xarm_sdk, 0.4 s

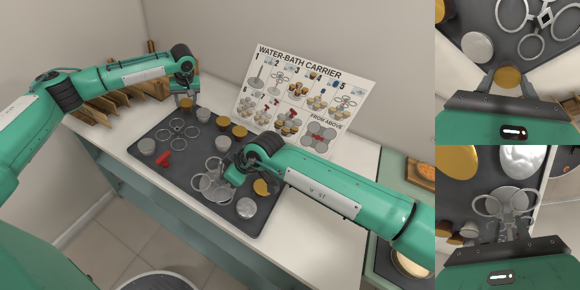R 518 7 80, -1 42 -91, -100 -4 -1, 36. L 732 321 66, 11 9 -99, -67 75 0, 58. Base. Camera 216 -126 628, 55 30 -77, 54 -84 6
right.set_servo_cartesian([517.8, 7.2, 80.3, -179.5, 24.6, -87.2])
right.set_gripper_position(275)
left.set_servo_cartesian([732.3, 321.1, 65.9, -179.9, 8.0, -138.2])
left.set_gripper_position(449)
base.move(0.0, 0.0, 0.0)

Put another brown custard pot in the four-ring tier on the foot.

right.set_servo_cartesian([552.6, -75.3, 102.3, -179.4, 7.3, -59.0])
right.set_gripper_position(584)
left.set_servo_cartesian([646.9, 271.1, 110.1, -179.7, 8.3, -161.7])
left.set_gripper_position(411)
base.move(0.0, 0.1, 0.0)
